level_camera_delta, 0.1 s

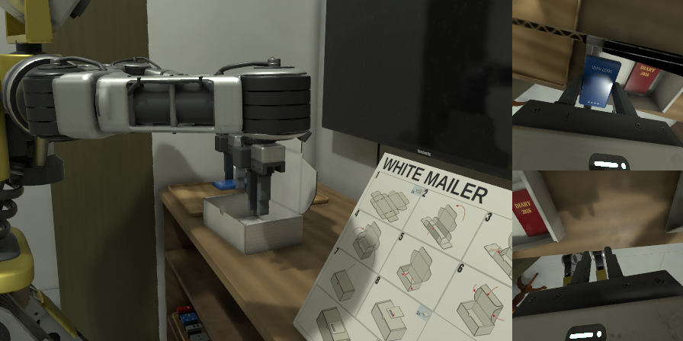R 6 277 912, 0 100 0, 47 0 -88, 26. L -50 306 1211, 0 100 0, 45 0 -89, 54. Base. Camera 414, 0 22 97, 100 -1 0

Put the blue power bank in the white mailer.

R500500500 L514517473500498500485
